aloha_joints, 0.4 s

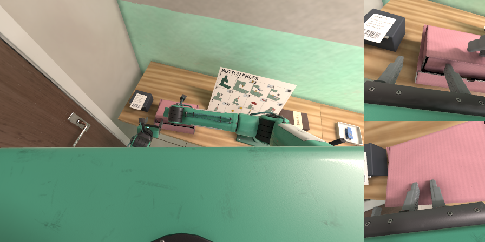R joints 40 14 -85 88 14 -68 96, 525 47 931, 47 12 -87, -17 -96 -23, 22. L joints -16 9 -17 98 -15 -23 21, 497 158 905, 84 -16 -52, -18 -98 0, 80. Torso joints 926. Base. Camera 116 0 1696, 43 0 -90, 0 -100 0
[-0.281, 0.150, -0.304, 1.707, -0.257, -0.394, 0.361, 0.73, 0.694, 0.246, -1.483, 1.539, 0.242, -1.195, 1.683, 0.20, 0.926, 0.000, 0.000, 0.000]

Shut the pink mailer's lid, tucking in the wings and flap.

[-0.407, 0.175, -0.287, 1.851, -0.266, -0.412, 0.357, 0.73, 0.690, 0.245, -1.484, 1.534, 0.240, -1.188, 1.684, 0.20, 0.926, 0.000, 0.000, 0.000]
